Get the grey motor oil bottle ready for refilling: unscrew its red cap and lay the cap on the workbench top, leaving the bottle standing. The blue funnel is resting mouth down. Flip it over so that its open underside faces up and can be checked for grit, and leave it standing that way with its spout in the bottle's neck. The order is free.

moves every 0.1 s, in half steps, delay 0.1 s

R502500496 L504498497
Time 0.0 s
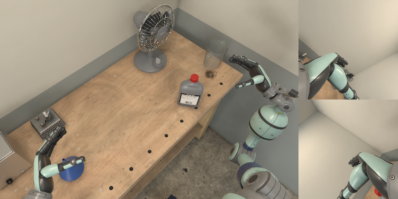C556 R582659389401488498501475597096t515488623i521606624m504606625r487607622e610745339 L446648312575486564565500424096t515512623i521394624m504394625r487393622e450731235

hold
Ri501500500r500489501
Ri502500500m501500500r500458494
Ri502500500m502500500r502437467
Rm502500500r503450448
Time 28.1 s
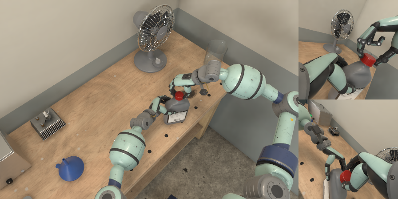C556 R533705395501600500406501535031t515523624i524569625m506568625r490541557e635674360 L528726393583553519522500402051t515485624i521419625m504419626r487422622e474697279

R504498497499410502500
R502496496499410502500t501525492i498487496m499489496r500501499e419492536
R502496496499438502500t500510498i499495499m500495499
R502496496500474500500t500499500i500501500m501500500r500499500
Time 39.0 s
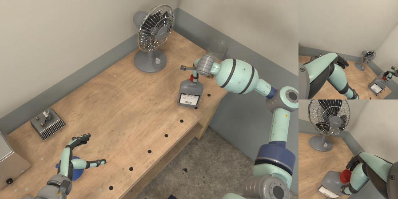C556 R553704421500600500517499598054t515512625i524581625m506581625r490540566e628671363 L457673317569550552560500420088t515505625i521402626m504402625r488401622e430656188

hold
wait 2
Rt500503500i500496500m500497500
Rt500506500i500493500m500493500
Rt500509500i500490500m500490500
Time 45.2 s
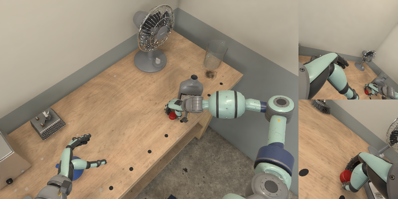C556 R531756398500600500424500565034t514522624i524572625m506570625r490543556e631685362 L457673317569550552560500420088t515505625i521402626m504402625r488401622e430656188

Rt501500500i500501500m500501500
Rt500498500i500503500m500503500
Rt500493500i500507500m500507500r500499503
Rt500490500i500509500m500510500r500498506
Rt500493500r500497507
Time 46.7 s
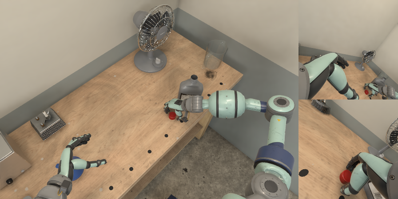C556 R531755398500600500424500565058t515510624i523583625m507583625r490541566e631685362 L457673317569550552560500420088t515505625i521402626m504402625r488401622e430656188

R503452499i500508500
R504460497
R502470496
R502484496
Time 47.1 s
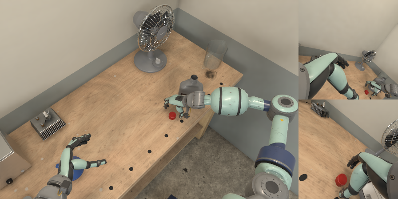C556 R531747398500600501424500565075t515502624i524592625m507592625r490541566e632683361 L457673317569550552560500420088t515505625i521402626m504402625r488401622e430656188

hold
hold
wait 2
Rt500497500i498504500m499488499
Rt500492500i495509500m498463481
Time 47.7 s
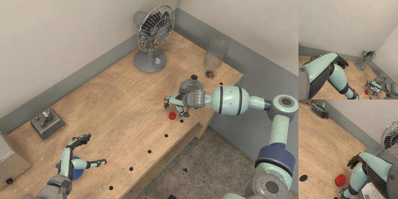C556 R531745398500600500424500565076t515501624i523593625m507591625r490541566e633683361 L457673317569550552560500420088t515505625i521402626m504402625r488401622e430656188

Rt501489499i494509499m499456463
Rt501490499i494508498m501469458
hold
hold
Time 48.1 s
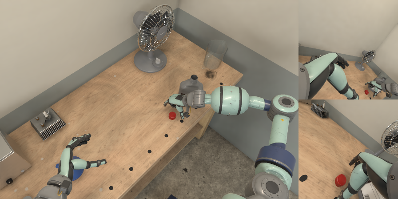C556 R531745398500600500424500565071t515489623i516604624m506545584r490541566e633683361 L457673317569550552560500420088t515505625i521402626m504402625r488401622e430656188

Rm500499494
Rm500500495
hold
hold
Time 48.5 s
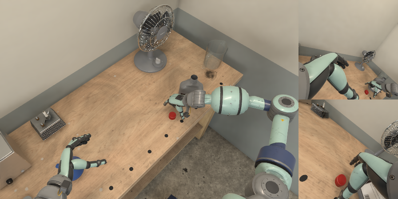C556 R531745398500600500424500565072t516488623i515605624m506544575r490541566e633683361 L457673317569550552560500420088t515505625i521402626m504402625r488401622e430656188

R490498488504496500500t500503501i500491502
R475494478509492500500t500506502i500487502
R456492462517486502500t500509501i500486501
R443490453524482501500t500510500i500489500e443504525
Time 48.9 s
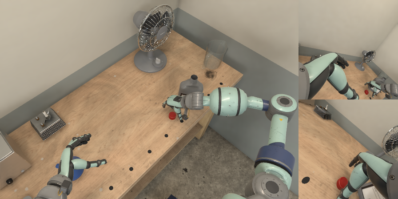C556 R528745396500600505422497562062t516492624i515595626m506544574r490541566e631683362 L457673317569550552560500420088t515505625i521402626m504402625r488401622e430656188

R434490444527478500500t499511500i499490500e430504528
R430488443529476501500t499510500i499490500
R429490442529476501500t500510500i500495500
R429490442529476501500t500511500i500495500
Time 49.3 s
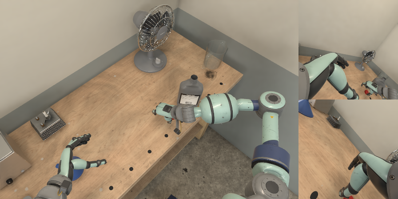C556 R513743385497597524413485547042t515505625i515581625m506544574r490541566e623684365 L457673317569550552560500420088t515505625i521402626m504402625r488401622e430656188

R429490442529476501500t500501500i500499500
R429488440529476501500t500505500i501490499m500500499r500500499e409512517
R431490441529476501500t500499500i500498500m500499500r500499500e411510513
R430490443529476501500t500503500m500500501e406510509
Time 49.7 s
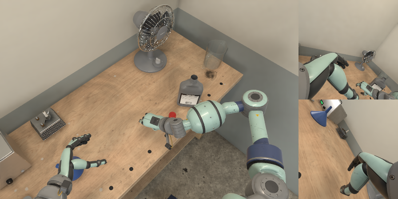C556 R498740374490590543407477527032t515512625i515575625m506544574r490541566e608686369 L457673317569550552560500420088t515505625i521402626m504402625r488401622e430656188

R430490443529478501500i500501500m500500501r500500501
R430490443529476501500t501513498i501489498m500500498r500501498
R430490443529476501500t500501500i500501500m500500499r500501500
R430492443530476502500t500502500i500501501e412512492
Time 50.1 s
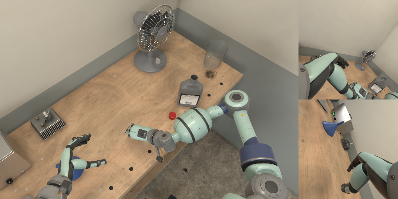C556 R482738362481579558404473506023t515519624i516571624m506543573r490541565e592688370 L457673317569550552560500420088t515505625i521402626m504402625r488401622e430656188

R430492443530476502500t499497501i499507501m500500501e412508487
R430490443529476501500t500499500i500503500e414504484
R430492443529476501500r500499500e418504481
R432492443529476501500
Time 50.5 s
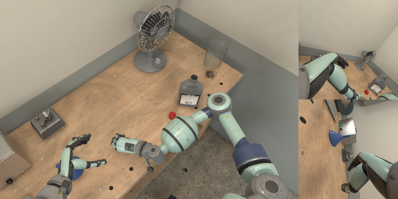C556 R467736351469565569405473483028t515517625i515577625m506543574r490541566e575690368 L457673317569550552560500420088t515505625i521402626m504402625r488401622e430656188

R431490445529476501500
R431488445529476501500
R431490445529476501500e427496468
R431490445529476501500e429490467
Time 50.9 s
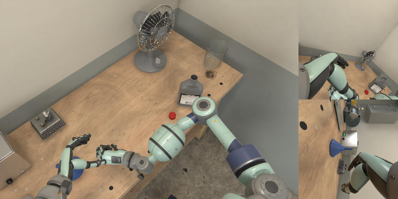C556 R451734340456550575410478462029t515517624i515577625m506543574r490540566e559690363 L457673317569550552560500420088t515505625i521402626m504402625r488401622e430656188

R429490444529476501500e433494464
R431492445529476501500e437500461
R431488445529476501500e438498458
R435490447527478500500e443500458
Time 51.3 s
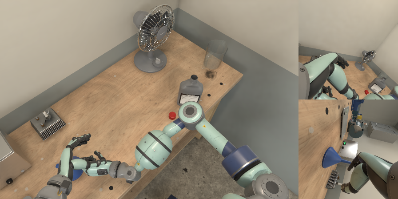C556 R436732329443533575418488444029t515516624i515577625m506543574r490540566e546688356 L457673317569550552560500420088t515505625i521402626m504402625r488401622e430656188

R441492452524480501500e452496462
R451496460521482502500e461498467
R463492470515486501500e472500475
R479492480511490501500
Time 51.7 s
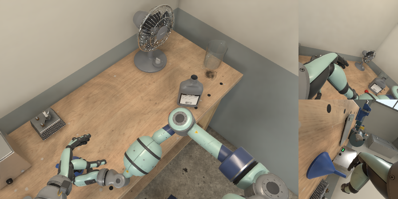C556 R423730319433520571427498432029t515516624i515577625m506543574r490540566e535686349 L457673317569550552560500420088t515505625i521402626m504402625r488401622e430656188

R492496489
hold
hold
hold
R494510504t500504500i500497500
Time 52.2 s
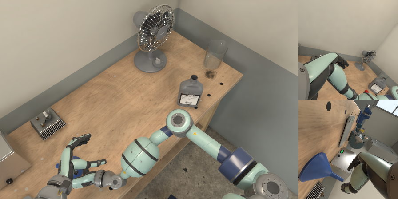C556 R421730318431517570429500429029t515516624i515577625m506543574r490540566e533686347 L457673317569550552560500420088t515505625i521402626m504402625r488401622e430656188

R487522509t500505500i500495500
R479534514t500505500
R476538517t500504500i500495500
R478534518500498500500t500501500i500498500
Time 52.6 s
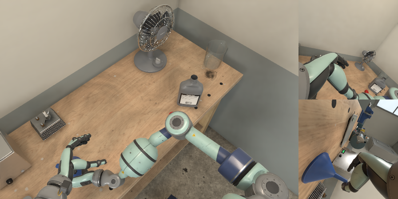C556 R418734320431518570429500430023t515521624i515573625m506543574r490540566e532689345 L457673317569550552560500420088t515505625i521402626m504402625r488401622e430656188

R483526516t500504499i500496499m500500498r500501498
R488518514t500502500i500498500m500500501r500501500
R491514509t500503500i500497500m500501500e490520484
R496506504t500499500i500501500m500500501r500500501e489512486
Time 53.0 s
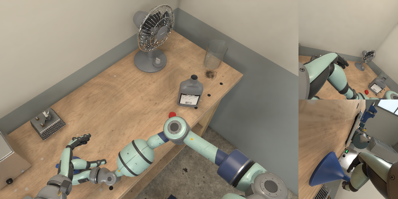C556 R413740323430518569430500429017t515524624i515570625m506543573r490541565e531695343 L457673317569550552560500420088t515505625i521402626m504402625r488401622e430656188

Rt500501500i500499500
Rt500499500i499500500
Rt500501500
Rt500504500i500497500
Ri500496500
